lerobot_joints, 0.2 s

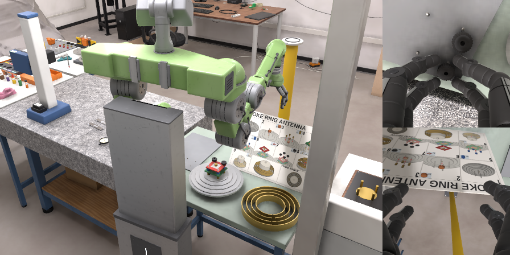R joints 2 26 87 1 118 151 26, 590 -213 345, 0 0 -100, 0 100 0, 100, tips 18 -58 146, 18 58 147, -18 58 147, -18 -58 147. L joints 12 -31 59 67 39 -117 39, 405 268 24, 0 0 -100, -98 -22 0, 15, tips 18 16 146, 18 -15 146, -18 -16 146, -18 16 147. Torso joints 834. Base. Camera -971 -641 1139, 76 41 -50, 47 -88 -2
{"right_j1.pos": 1.8, "right_j2.pos": 25.6, "right_j3.pos": 87.2, "right_j4.pos": 1.1, "right_j5.pos": 117.6, "right_j6.pos": 150.6, "right_j7.pos": 25.9, "right_grip.pos": 79, "right_thumb_x.pos": 18.4, "right_thumb_y.pos": -58.1, "right_thumb_z.pos": 146.4, "right_index_x.pos": 18.4, "right_index_y.pos": 57.9, "right_index_z.pos": 146.9, "right_middle_x.pos": -18.4, "right_middle_y.pos": 57.9, "right_middle_z.pos": 146.9, "right_ring_x.pos": -18.4, "right_ring_y.pos": -57.9, "right_ring_z.pos": 146.9, "left_j1.pos": 12.4, "left_j2.pos": -31.5, "left_j3.pos": 59.5, "left_j4.pos": 67.1, "left_j5.pos": 39.1, "left_j6.pos": -116.8, "left_j7.pos": 39.3, "left_grip.pos": 12, "left_thumb_x.pos": 18.3, "left_thumb_y.pos": 15.9, "left_thumb_z.pos": 146.5, "left_index_x.pos": 18.4, "left_index_y.pos": -15.4, "left_index_z.pos": 146.1, "left_middle_x.pos": -18.4, "left_middle_y.pos": -15.6, "left_middle_z.pos": 146.5, "left_ring_x.pos": -18.4, "left_ring_y.pos": 16.0, "left_ring_z.pos": 146.6, "t1.pos": 834.4, "forward.pos": 0.0, "left.pos": 0.0, "turn_left.pos": 0.0}

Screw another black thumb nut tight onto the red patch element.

{"right_j1.pos": 1.8, "right_j2.pos": 25.6, "right_j3.pos": 87.1, "right_j4.pos": 1.1, "right_j5.pos": 117.6, "right_j6.pos": 150.6, "right_j7.pos": 25.9, "right_grip.pos": 80, "right_thumb_x.pos": 18.4, "right_thumb_y.pos": -58.3, "right_thumb_z.pos": 147.1, "right_index_x.pos": 18.4, "right_index_y.pos": 58.2, "right_index_z.pos": 146.9, "right_middle_x.pos": -18.4, "right_middle_y.pos": 58.2, "right_middle_z.pos": 146.9, "right_ring_x.pos": -18.4, "right_ring_y.pos": -57.5, "right_ring_z.pos": 146.9, "left_j1.pos": 12.3, "left_j2.pos": -31.4, "left_j3.pos": 59.3, "left_j4.pos": 67.1, "left_j5.pos": 39.1, "left_j6.pos": -116.5, "left_j7.pos": 39.3, "left_grip.pos": 12, "left_thumb_x.pos": 18.3, "left_thumb_y.pos": 16.2, "left_thumb_z.pos": 146.3, "left_index_x.pos": 18.4, "left_index_y.pos": -15.7, "left_index_z.pos": 146.2, "left_middle_x.pos": -18.4, "left_middle_y.pos": -15.3, "left_middle_z.pos": 145.8, "left_ring_x.pos": -18.4, "left_ring_y.pos": 16.3, "left_ring_z.pos": 146.3, "t1.pos": 834.4, "forward.pos": 0.0, "left.pos": -0.2, "turn_left.pos": 0.0}
